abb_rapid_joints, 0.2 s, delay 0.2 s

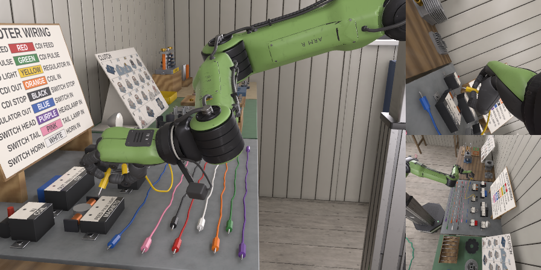R joints -19 73 102 -101 76, 314 -664 108, -39 -60 -70, 38 -80 47, 1, tips 18 34 106, 18 56 109, 6 45 63, -10 43 56. Torso joints 667. Base. Camera 861 -370 358, -94 -21 -28, -22 98 0
MoveAbsJ [-19.0,73.3,102.1,-101.4,75.7], vmax, fine, tool0;
g_MoveTo 0.9;
Set_thumb [17.5,34.3,106.2];
Set_index [18.5,55.8,108.6];
Set_middle [6.5,44.5,63.4];
Set_ring [-10.2,43.3,56.4];
Set_torso [667.1];
Set_base [0.0,0.0,0.0];

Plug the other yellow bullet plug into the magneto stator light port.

MoveAbsJ [-10.9,69.8,93.6,-107.3,56.8], vmax, fine, tool0;
g_MoveTo 0.0;
Set_thumb [17.8,41.8,102.7];
Set_index [20.0,47.3,104.1];
Set_middle [6.4,44.5,63.5];
